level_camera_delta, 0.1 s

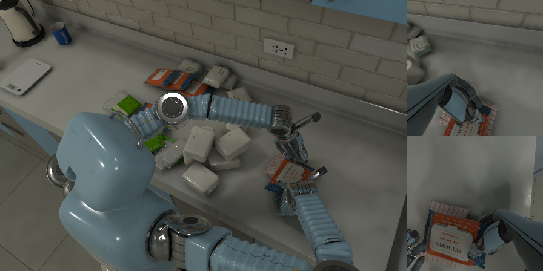R 149 987 459, -37 35 86, 25 93 -27, 13, tips 15 75 127, 25 105 128, 7 104 128, -11 98 122, -28 101 106. L 223 934 543, 44 66 -60, 0 -67 -74, 16, tips 16 -73 126, 25 -105 128, 6 -105 127, -11 -105 122, -28 -108 106. Camera 1048, -9 82 57, 99 11 0

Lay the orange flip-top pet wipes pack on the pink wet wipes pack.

R506499513500500500496t502503499i500498499m500498499r500501500l500500500 L500500500500500500499t500500500i500499500m500500500l500500500
